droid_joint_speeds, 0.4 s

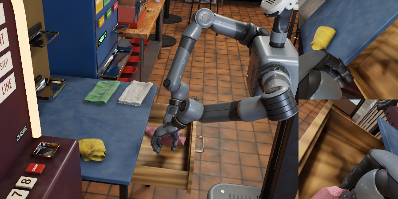R joints 113 20 -135 94 -125 -7 -116, 454 48 725, -1 -3 -100, 29 96 -3, 0, tips 17 35 124, 24 52 125, 6 52 124, -13 48 121. L joints 53 104 -81 138 45 -40 64, 467 299 827, -10 3 -99, -99 12 11, 38, tips 17 -20 123, 26 -74 125, 6 -74 124, -15 -74 121. Torso joints 571. Base. Camera 403 1498 1705, 10 -87 -48, -99 -14 3

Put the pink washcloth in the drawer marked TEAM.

[0.02, -0.27, -0.06, -0.22, -0.05, -0.16, 0.14, 1.00, 0.000, 0.000, 0.000, 0.000, 0.000, 0.000, 0.000, 0.000, 0.000, 0.000, 0.000, 0.000, 0.04, -0.02, -0.02, -0.14, 0.39, 0.28, -0.79, 0.61, 0.000, 0.000, 0.000, 0.000, 0.000, 0.000, 0.000, 0.000, 0.000, 0.000, 0.000, 0.000, 0.000, 0.000, 0.000, 0.000]
